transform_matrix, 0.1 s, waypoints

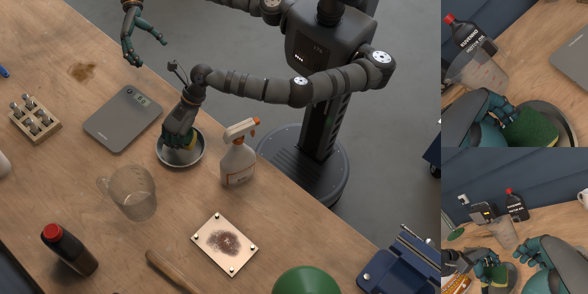R 459 -323 228, -4 86 -50, 100 3 -2, 80, tips 15 -1 124, 21 95 125, 4 94 125, -12 95 122, -28 96 107. L 551 -138 79, -1 0 -100, -100 0 1, 40, tips 14 -16 125, 22 -72 126, 4 -70 126, -13 -65 122, -28 -65 109. Camera 957 468 1232, -35 -37 -86, -69 72 -3
right matrix: 0.002 0.999 -0.041 0.459 0.502 0.034 0.864 -0.323 0.865 -0.022 -0.502 0.228; gripper: 0.080; thumb: 0.015 -0.001 0.124; index: 0.021 0.095 0.125; middle: 0.004 0.094 0.125; ring: -0.012 0.095 0.122; little: -0.028 0.096 0.107
left matrix: -0.004 -1.000 -0.009 0.551 -1.000 0.004 0.002 -0.138 -0.002 0.009 -1.000 0.079; gripper: 0.040; thumb: 0.014 -0.016 0.125; index: 0.022 -0.072 0.126; middle: 0.004 -0.070 0.126; ring: -0.013 -0.065 0.122; little: -0.028 -0.065 0.109

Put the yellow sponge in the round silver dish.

right matrix: 0.002 0.999 -0.040 0.458 0.502 0.034 0.864 -0.323 0.865 -0.022 -0.502 0.228; gripper: 0.081; thumb: 0.015 -0.002 0.124; index: 0.022 0.095 0.125; little: -0.028 0.095 0.107
left matrix: 0.005 -1.000 -0.004 0.556 -1.000 -0.005 0.005 -0.138 -0.005 0.004 -1.000 0.078; gripper: 0.025; thumb: 0.015 -0.026 0.124; index: 0.021 -0.067 0.125; middle: 0.004 -0.067 0.125; ring: -0.013 -0.063 0.121; little: -0.028 -0.066 0.109
